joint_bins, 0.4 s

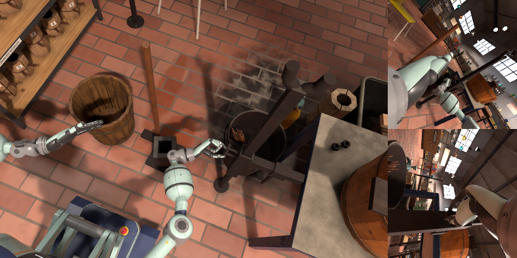R joints 63 25 -81 56 -30 -89 42, 719 -415 572, 3 -99 -12, 89 -3 45, 5, tips 12 33 124, 21 61 125, 7 45 63, -10 43 55. L joints 99 64 -102 130 144 9 37, 469 47 801, -10 -100 0, -99 10 3, 28, tips 55 -104 75, 26 -140 101, 5 -154 102, -18 -145 97. Torso joints 13. Camera 291 -354 1719, 39 8 -92, 36 -93 7

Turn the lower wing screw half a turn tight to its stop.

128 127 128 126 128 129 129 0 124 117 134 127 138 133 128 128 128 128 128 128 128 127 128 127 128 128 128 76 128 128 128 128 128 128 128 128 128 128 128 128 128
